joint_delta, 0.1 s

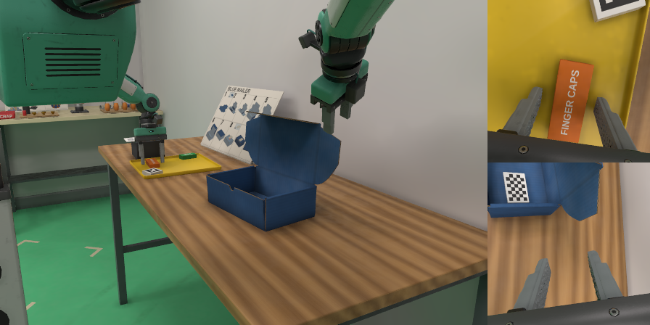R joints 107 74 -123 129 73 -37 -38, 511 -262 271, 43 43 -79, 87 4 49, 44. L joints 50 77 -87 83 99 -55 -102, 442 578 21, -4 -20 -98, -98 19 0, 60. Torso joints 757. Base. Camera -101 -846 392, 54 81 -25, 83 -55 0

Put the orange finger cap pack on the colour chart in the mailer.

R500500500500500500500500 L501499500499500498500467 B500500500
